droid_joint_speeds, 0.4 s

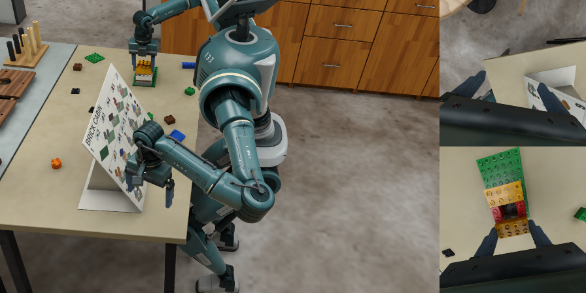R joints 101 73 -110 116 -92 79 129, 388 -337 842, 0 1 -100, -100 -5 0, 62. L joints -49 68 61 134 87 -108 92, 249 419 899, -1 0 -100, 92 -40 -1, 110. Torso joints 317. Base. Camera 117 1258 1802, -4 -76 -64, -99 -3 10

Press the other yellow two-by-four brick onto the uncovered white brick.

[-0.08, -0.04, -0.03, -0.04, -0.05, -0.07, 0.00, 0.52, 0.00, 0.01, -0.01, 0.00, 0.00, 0.00, 0.01, 0.00, 0.000, 0.000, 0.000, 0.000]
